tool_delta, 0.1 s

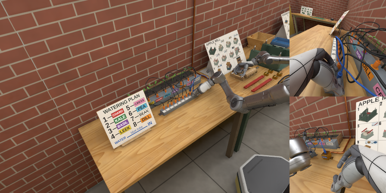R 685 876 1343, -53 68 -50, -65 5 75, 11, tips 16 31 122, 18 70 123, 7 47 80, -11 43 71. L 306 954 1276, -53 70 47, 65 -2 76, 11, tips 17 -31 122, 18 -71 123, 7 -47 79, -11 -44 70. Base. Camera 1003, -7 60 80, 99 12 0

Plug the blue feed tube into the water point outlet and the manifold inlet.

R501501495499500501499t500500500i500500500m500500500r500500500 L496500485t500500500i500500500m500500500r500500500 B500500500
